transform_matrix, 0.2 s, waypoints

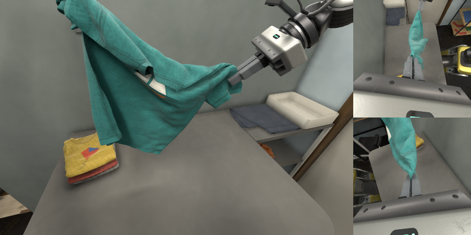R 469 -138 1179, 12 71 -69, 99 -3 14, 3. L 445 188 1344, 15 -62 -77, -98 0 -19, 3. Base. Head 0 35. Camera 128 0 1307, 81 0 -58, 0 -100 0
right matrix: -0.076 0.989 0.123 0.469 0.704 -0.035 0.710 -0.138 0.707 0.141 -0.693 1.179; gripper: 0.003
left matrix: -0.117 -0.981 0.154 0.445 -0.786 -0.003 -0.618 0.188 0.607 -0.193 -0.771 1.344; gripper: 0.003
base: 0.000 0.000 0.000
head: -0.001 0.619

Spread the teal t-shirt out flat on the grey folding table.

right matrix: -0.073 0.986 0.149 0.469 0.799 -0.031 0.600 -0.153 0.597 0.163 -0.786 1.206; gripper: 0.000
left matrix: -0.122 -0.979 0.160 0.450 -0.795 0.000 -0.607 0.192 0.595 -0.202 -0.778 1.329; gripper: 0.001
